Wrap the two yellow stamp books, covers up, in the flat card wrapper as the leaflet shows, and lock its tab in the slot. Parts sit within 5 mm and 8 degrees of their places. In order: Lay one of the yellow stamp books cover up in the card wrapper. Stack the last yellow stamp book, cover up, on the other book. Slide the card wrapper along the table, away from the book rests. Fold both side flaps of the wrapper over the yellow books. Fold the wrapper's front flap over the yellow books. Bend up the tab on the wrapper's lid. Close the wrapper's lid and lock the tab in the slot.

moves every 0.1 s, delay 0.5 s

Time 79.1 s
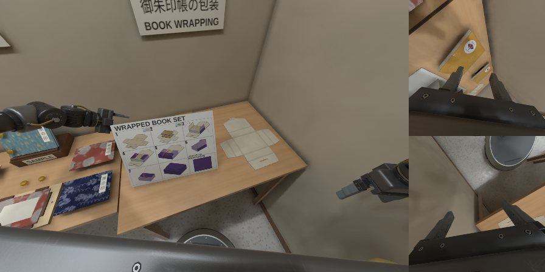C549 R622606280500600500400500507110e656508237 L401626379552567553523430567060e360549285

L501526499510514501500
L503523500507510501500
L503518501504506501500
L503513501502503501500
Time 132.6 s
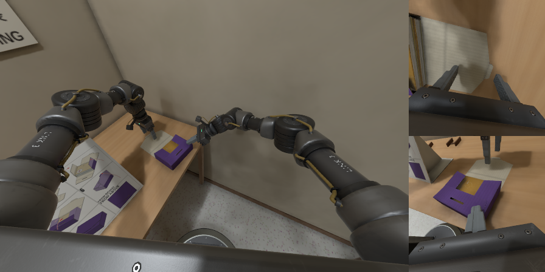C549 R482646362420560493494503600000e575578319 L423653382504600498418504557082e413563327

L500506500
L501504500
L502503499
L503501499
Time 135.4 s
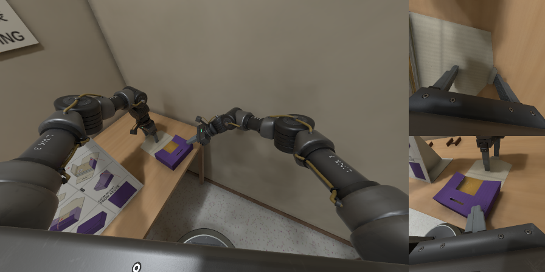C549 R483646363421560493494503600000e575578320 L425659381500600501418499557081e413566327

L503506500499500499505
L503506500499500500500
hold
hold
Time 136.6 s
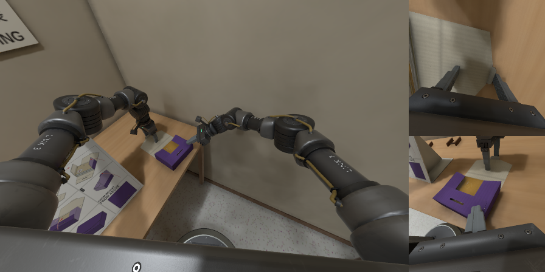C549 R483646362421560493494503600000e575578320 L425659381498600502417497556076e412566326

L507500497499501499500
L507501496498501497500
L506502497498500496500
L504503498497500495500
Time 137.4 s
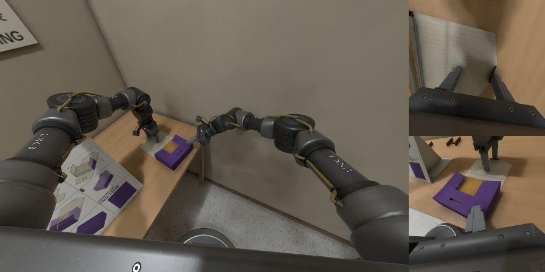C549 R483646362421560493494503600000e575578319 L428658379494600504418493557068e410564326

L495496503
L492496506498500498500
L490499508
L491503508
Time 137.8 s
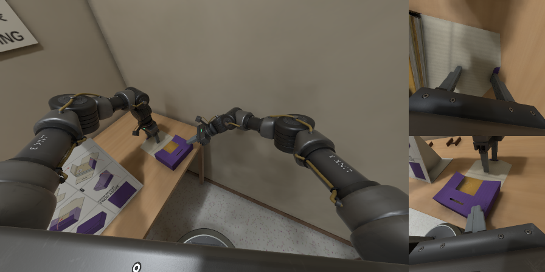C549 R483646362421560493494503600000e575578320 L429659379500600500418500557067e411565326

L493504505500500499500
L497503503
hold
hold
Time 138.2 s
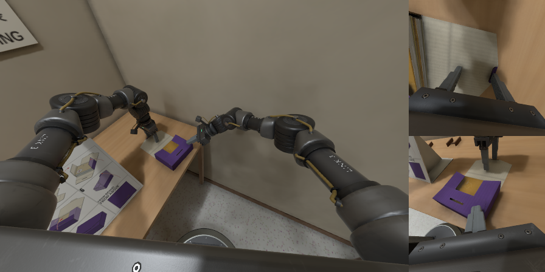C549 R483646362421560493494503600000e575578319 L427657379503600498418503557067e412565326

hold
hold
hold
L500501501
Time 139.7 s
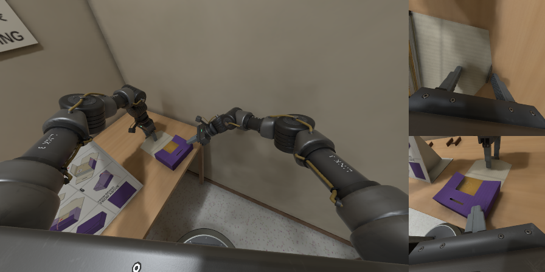C549 R483646362421560493494503600000e575578319 L424658382505600498418505557067e415566327

L504500498499500500497
L503498499
L503495499
L503493500
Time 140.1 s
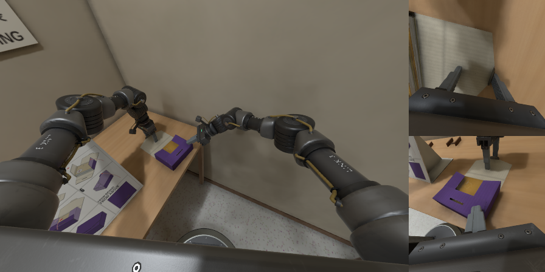C549 R483646362421560493494503600000e575578319 L425659380504600498417505556067e413566327

L500496502
L498500503
L498505503
L500507501
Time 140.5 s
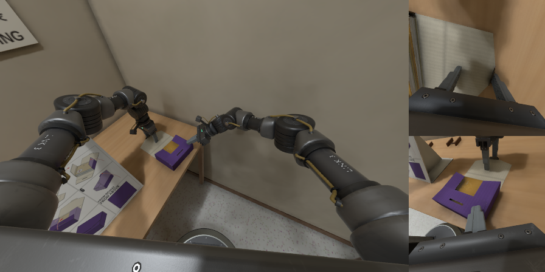C549 R483646362421560493494503600000e575578319 L426659380503600498417504555067e413566326

L502506499
L504502498
L504496498
L503489498
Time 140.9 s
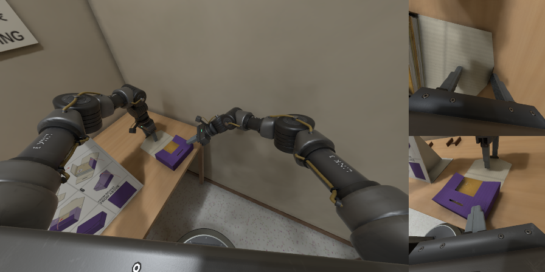C549 R483646362421560493494503600000e575578319 L426657380504600497417505555065e413565327

L505479498
L507471497e488477498
L512464494e487468497
L516460490e487463498
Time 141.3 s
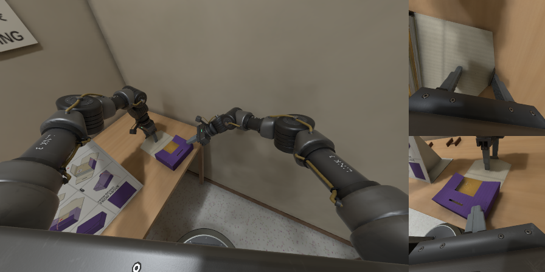C549 R482646362420560493494503600000e575578319 L426659380504600497417505555066e413566327

Re496499500 L523458485e489462496
L529461481e491463496
L534465478499501497500e497466497
L536472476497500496500e497476497
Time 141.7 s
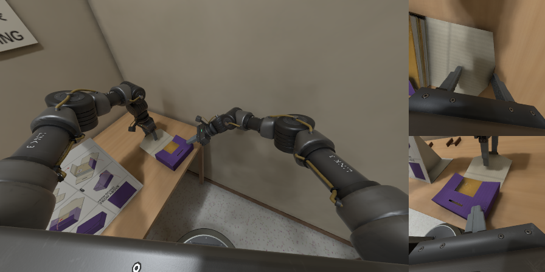C549 R483645362420560493494503600000e575578319 L427652379504600497417504555066e410561326

L537477475496500495500e499483498
L538484474496500495500e503484499
L538490475497500495500e504488500
L533494478497500496500
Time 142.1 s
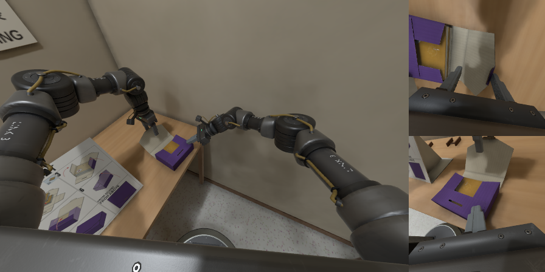C549 R483646362421560493494503600000e575578319 L435636374504600498417504555066e406547325

L511493493499500500500
L483490512502500503500
L461491527504500506500
L451496534505500508483
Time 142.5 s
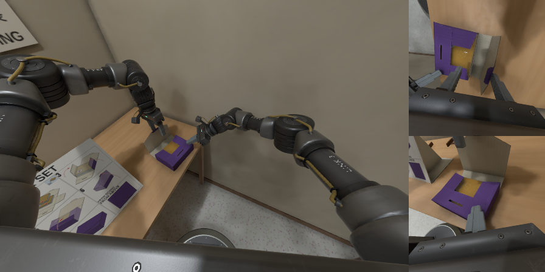C549 R482646362420560493494503600000e575578319 L449627364509599494417511555065e405539324

L448501535506500509500
L449504535507500510465e502496500
L452509534508500511500
L455516533508501511475
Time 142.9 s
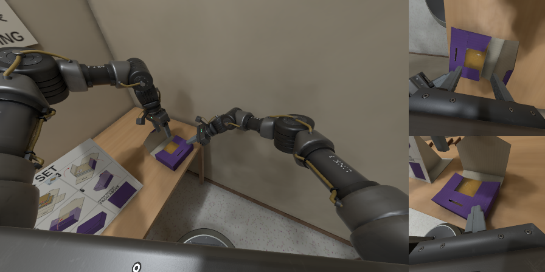C549 R482646362420560493494503600000e574578319 L454624361510599494417512555065e406536324

L460527528507500510500
L467537523505500508500
L479542515
L490541508501500501500
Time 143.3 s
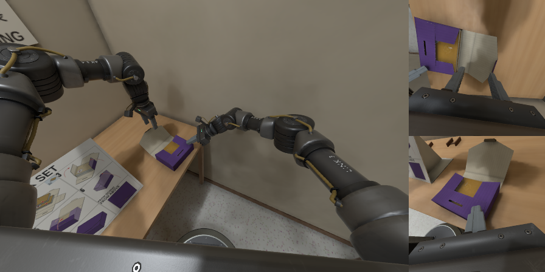C549 R482646362420560493494503600000e575578319 L435623374499600501417498555047e406534324

L497527503
L500512501
hold
L500501500
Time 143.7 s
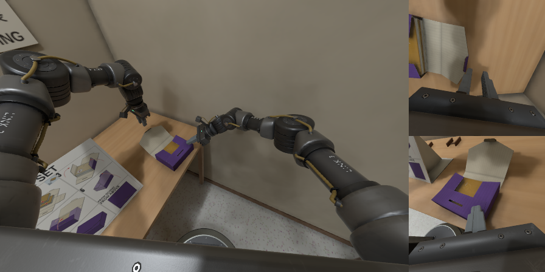C549 R482646362421560493494503600000e575578319 L419632384486599509418483555022e408540326

hold
L503502497498500498500
L510503491495499494500
L516499487493499490508
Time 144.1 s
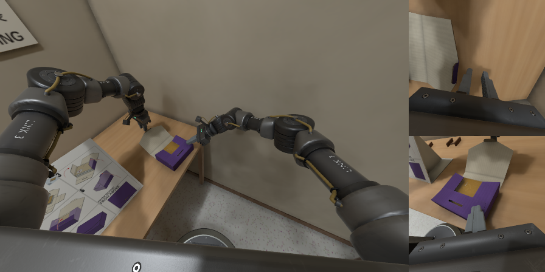C549 R482646362420560493494503600000e575578319 L416643386485598510418482554022e410548327

L518489487493499489500
L518480488493499490525
L519477487494500490500
L522478486494500491524
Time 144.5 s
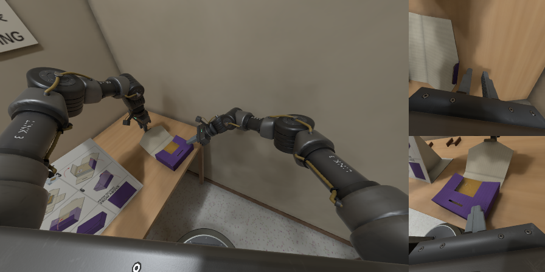C549 R482646362420560493494503600000e574578319 L417643386486599510418483555022e410548327

L524482484494500491500
L528490482494500492523
L532499479495500493500
L537510477495500493500
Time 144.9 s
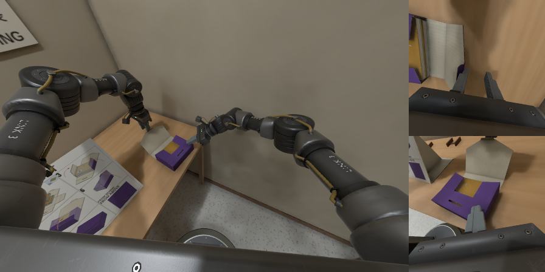C549 R483646362420560493494503600000e575578319 L423640381499600501416499554043e408547326

L539518475495500493500
L537523476495500493500
L534526478495500493500
L530524481496500494500
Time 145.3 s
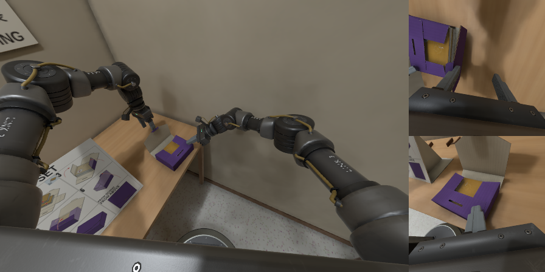C549 R482646362420560493494503600000e574578319 L432633375511599493417513554081e405543325

L526520484497500496500
L521514487
L516509490
L511505493
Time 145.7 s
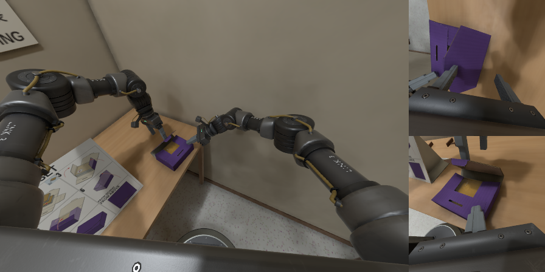C549 R482646362421560493494503600000e574578319 L447638365520597487418524553084e404549324

L506503497500501499500
hold
L499502501
L498502502
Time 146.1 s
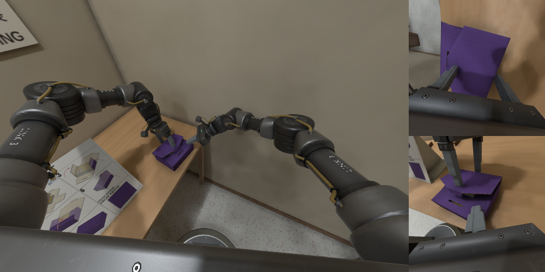C549 R483646362421560493494503600000e575578319 L457646359525595483420530551084e405556325

hold
hold
L499500501
hold
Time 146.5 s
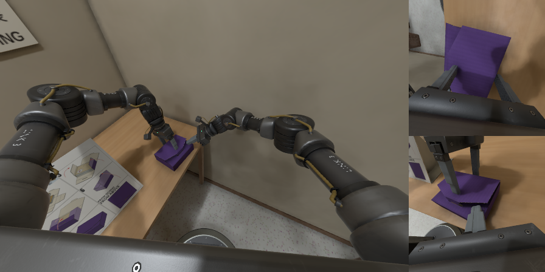C549 R482646362421560493494503600000e574578319 L460647357526595483420531552085e406557325

hold
hold
L500502501
L499503501
L499504501
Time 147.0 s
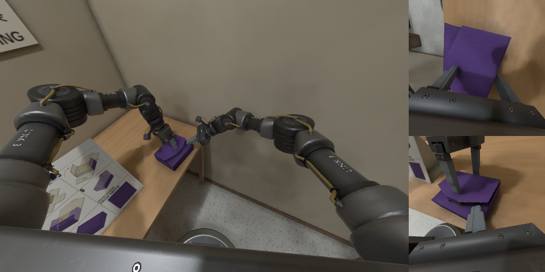C549 R482646362420560493494503600000e574578319 L460647357526595483420531552084e406557325

L500504501
L500505500
L500505500
hold
hold
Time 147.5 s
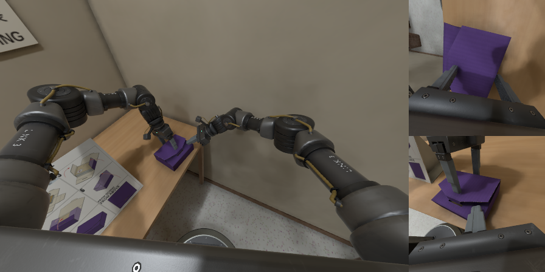C549 R482646362420560493494503600000e574578319 L459648357526595483420531552084e406557325

L500501500
L500499500
L500498500
L500497501
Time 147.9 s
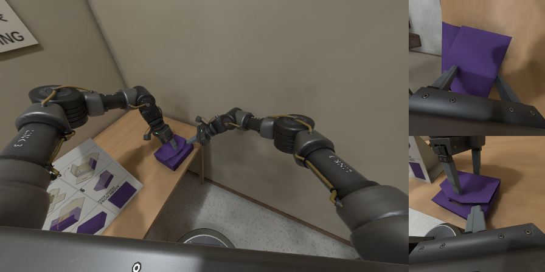C549 R482646362421560493494503600000e574578319 L459649358527595483421531552085e406558325

hold
L500499501
hold
hold
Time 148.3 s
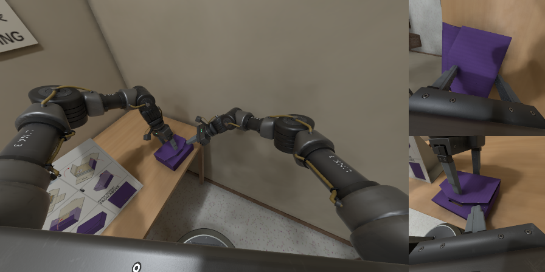C549 R482646362420560493494503600000e574578319 L459648357526595483420531552084e406558325

L501501500
hold
L501502500
hold
hold
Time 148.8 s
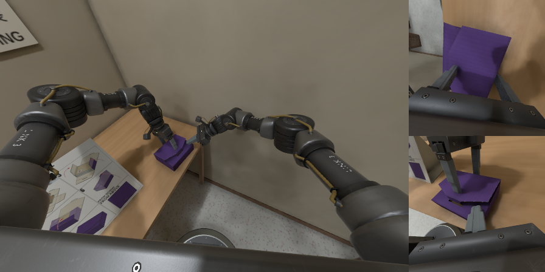C549 R482646362420560493494503600000e574578319 L459647357526595483420531552084e406557325

hold
L500502500
L501503500
L500504500
L500504500
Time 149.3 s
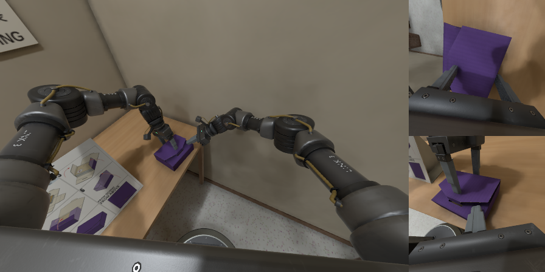C549 R482646362421560493494503600000e574578319 L459648357526595483420531552084e406558325

L500504501
L500503501
L500502501
hold
hold
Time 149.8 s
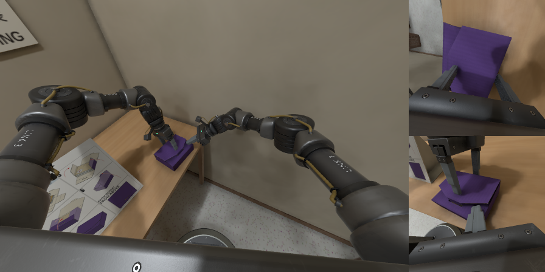C549 R482646362420560493494503600000e574578319 L460649357526595483420531552084e406558325

L500502501
L500504501
L500504501
L500504501
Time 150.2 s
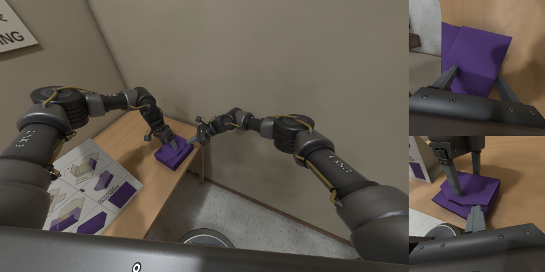C549 R482646362420560493494503600000e574578319 L460650357526595483420531552084e406559325

hold
L499504501
L499503501
hold
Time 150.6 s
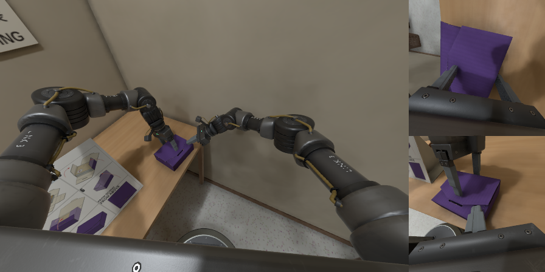C549 R482646362421560493494503600000e574578319 L460650357526595483421531552085e406559325

hold
R501503499 L497500502500499501505
R501498499 L496495502
R501486500 L496483500
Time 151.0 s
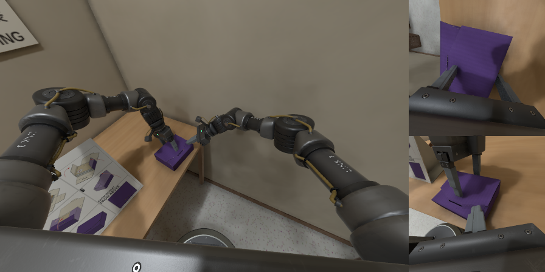C549 R482646362421560493494503600000e574578319 L460651357527595483421532552085e406560325

R501472500499500499531 L497470495501500500503
R503463502 L497464487e482476495
R504462503500500500540 L495465480500500500505
R505465507500500500540 L494469476
R505470508500500500540 L493473474499500500506
R504476507500500500540 L493475474
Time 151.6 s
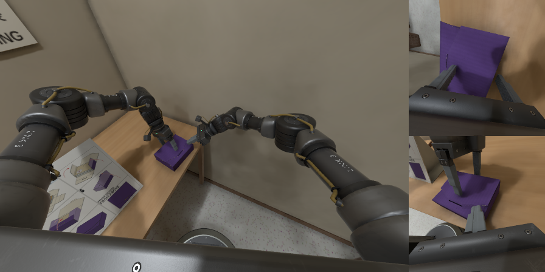C549 R483644362421561493494504600000e576577319 L459648357526595483420531551090e405558324

R503482504500500500540 L493477475500500500506
R502490502500500500539 L495481480
L497486487
L499492494
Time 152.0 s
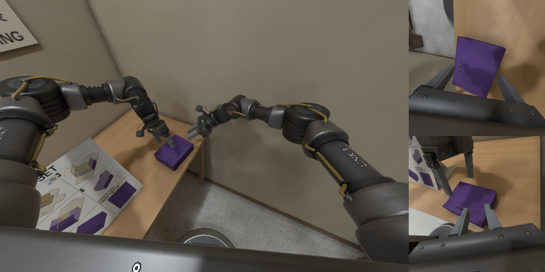C549 R484630364421561493494504600042e579568321 L457635351526595484420531552098e397550321

hold
R500500500
hold
L500500499
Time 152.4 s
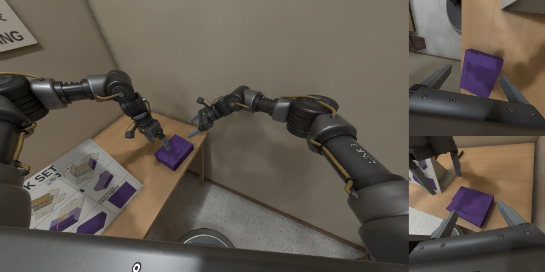C549 R485622366421561493494504600099e581563322 L455626341526595484420530552110e389545316

hold
hold
L500499499
hold
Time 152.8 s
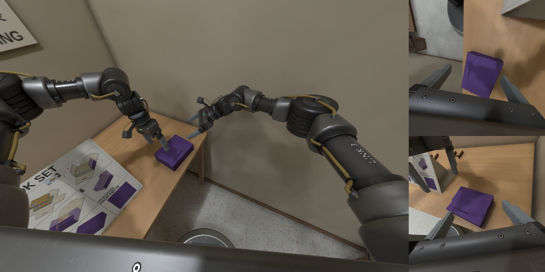C549 R485622366421561493494504600110e580563322 L454624339526595484420531552110e388544315

hold
hold
hold
hold
hold
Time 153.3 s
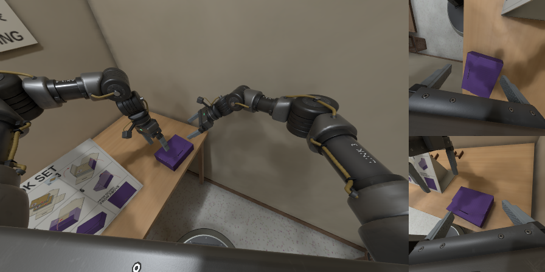C549 R485622366421561493494504600110e581563322 L454624339526595484420531552110e388544315

hold
hold
hold
hold
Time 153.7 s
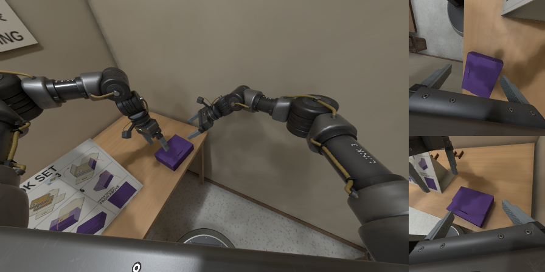C549 R485622366421561493494504600110e581563322 L454624339526595484420531552110e388544315

hold
hold
hold
hold
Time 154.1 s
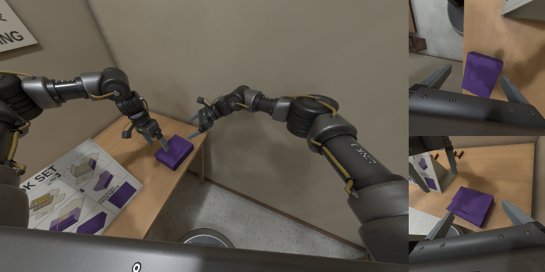C549 R485622366421561493494504600110e581563322 L454624339526595484420531552110e388544315

done
